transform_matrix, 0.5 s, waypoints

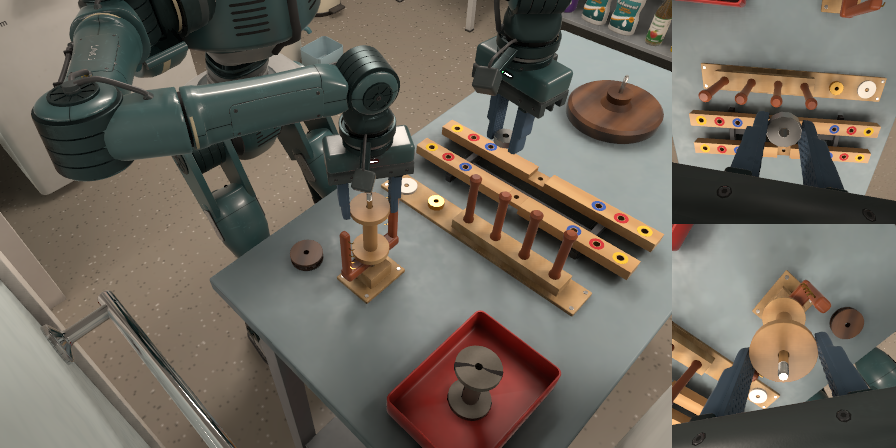R 445 -125 167, 0 1 -100, -58 -81 -1, 57. L 542 38 249, 0 0 -100, -99 16 0, 29. Base. Camera 820 -498 736, -51 42 -75, 69 73 -6
right matrix: 0.814 -0.581 -0.003 0.445 -0.581 -0.814 0.008 -0.125 -0.007 -0.005 -1.000 0.167; gripper: 0.057
left matrix: -0.156 -0.988 -0.003 0.542 -0.988 0.156 0.000 0.038 0.001 0.003 -1.000 0.249; gripper: 0.029
base: 0.000 0.000 0.000

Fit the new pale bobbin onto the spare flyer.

right matrix: 0.814 -0.581 -0.002 0.445 -0.581 -0.814 0.008 -0.125 -0.007 -0.005 -1.000 0.166; gripper: 0.068
left gripper: 0.015
